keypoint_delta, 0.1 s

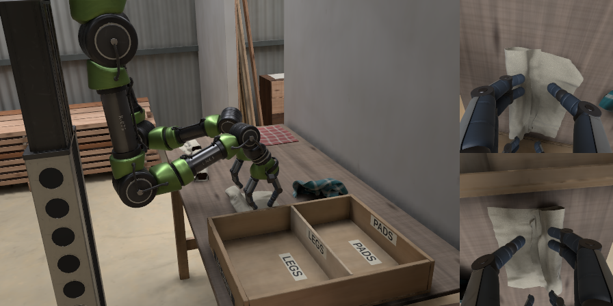R 75 618 1194, -9 100 -2, -96 -9 -26, 36, tips 0 -27 146, 12 26 147, -12 26 147. L 33 618 1355, -8 100 -3, 95 9 29, 36, tips 0 27 146, 12 -27 147, -12 -26 147. Base. Camera 685, -2 35 94, 100 4 0

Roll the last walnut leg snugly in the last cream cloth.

R516498504514499504505504503t500500500i500500500m500500499 L519498500514499504504504503t500499500i500500500m500500500 B500500500
